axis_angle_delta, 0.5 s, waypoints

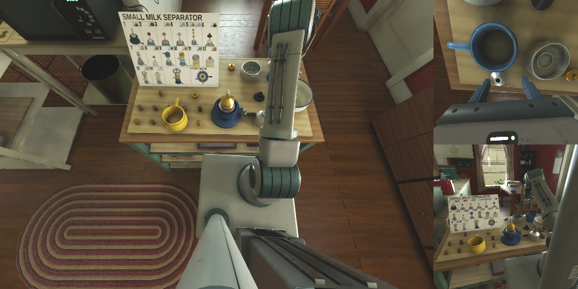R 709 -107 113, -1 0 -100, -21 98 0, 69. Base. Head 3 69. Camera -21 153 678, 36 2 -93, 5 -100 0

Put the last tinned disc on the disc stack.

position: 3.8 -2.8 -4.9; rotation: -0.02 -1.00 0.05 0.4
